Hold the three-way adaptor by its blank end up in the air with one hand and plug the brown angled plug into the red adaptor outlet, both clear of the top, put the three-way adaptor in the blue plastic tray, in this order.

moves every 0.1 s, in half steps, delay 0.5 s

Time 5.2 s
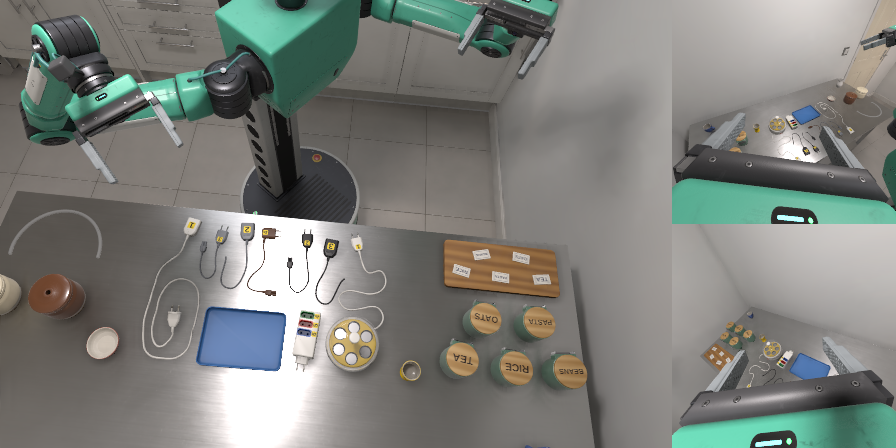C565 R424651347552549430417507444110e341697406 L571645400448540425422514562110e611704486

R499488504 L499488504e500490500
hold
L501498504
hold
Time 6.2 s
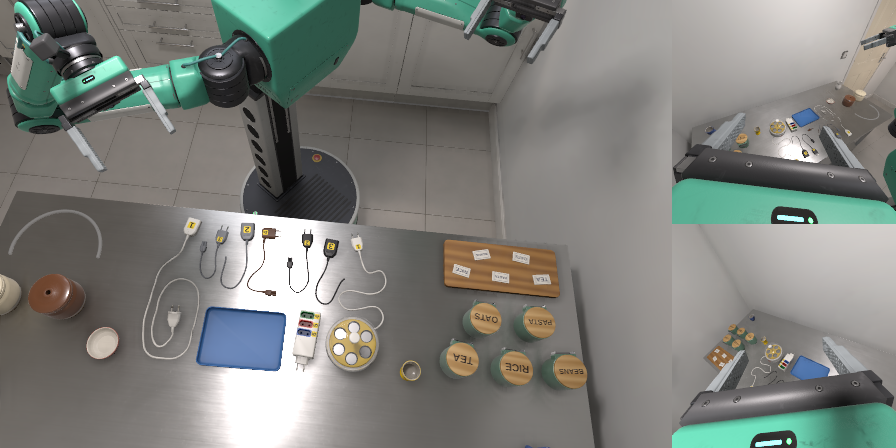C565 R424642347552549430417507444110e341688407 L571636399448540425422514562110e611694487

R508492477498510489500
R508490471497512484500
R510488466496514482500
R514484461495516479500
R516482457493518474500
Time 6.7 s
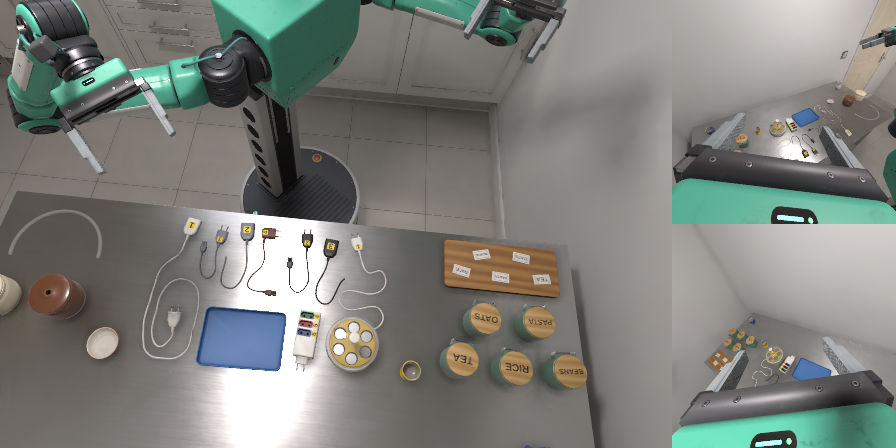C565 R424642346552548429417509446110e341687407 L571636400448540425422514561110e611694487

R519482454491518471500
R522480453489516471500
R525478454488514468500
R530478453487510465500
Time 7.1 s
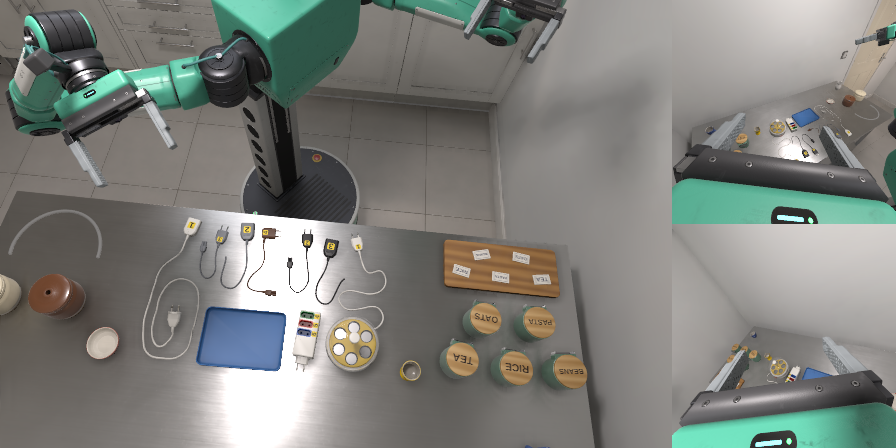C565 R426640338550540423413519454110e341687405 L571636399448540425422514561110e611694487

R535478457486506463500e511500474
R542478462486502463500e511496476
R549478471484498462500e511498474
R557482478484492462500e515500469
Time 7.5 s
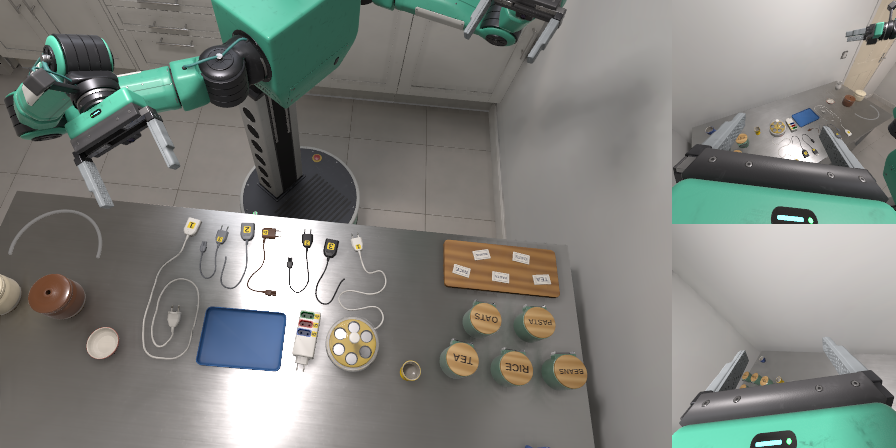C565 R431636327546524415414536463110e343686401 L571636400448540425422514561110e611694487

R567486486484484462500e515502469
R576494496485478465500e516504468
R584502509488470470500e515502469
R592512523491462473500e517500470
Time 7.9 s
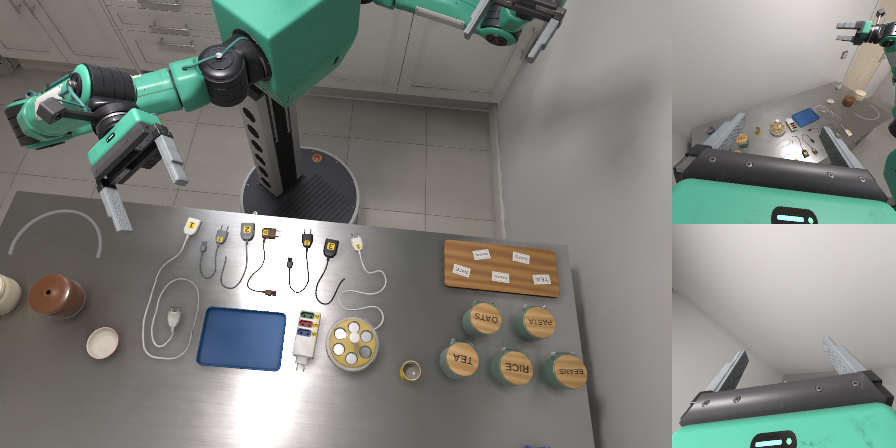C565 R439632317547503412425554462110e345686396 L571636399448540425422514561110e611694487

R598526536494456476500e515502471
R604542549499450485500e521502467
R607558563505444491500e521502467
R605576573511440500500e524510464
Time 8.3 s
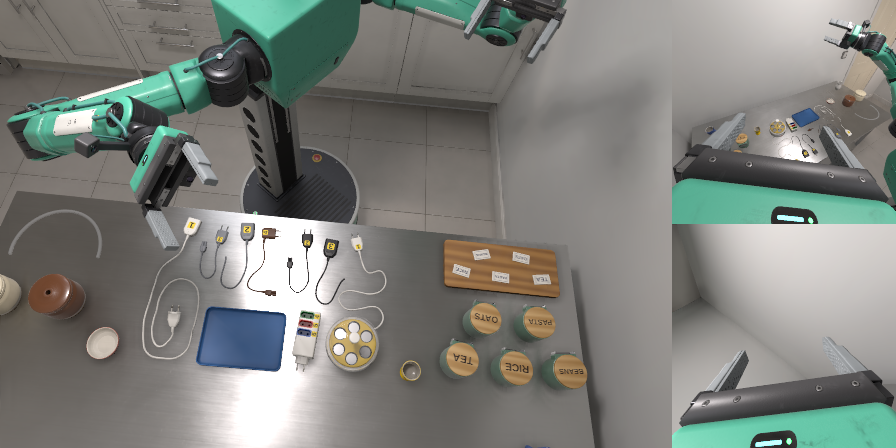C565 R455631314556480420448567447110e348687390 L571636399448540425422514561110e611694487

R599594583516438508500e523510466
R592610593520438516500
R582630602525438526500e525504467
R568642606529440536500e525502467
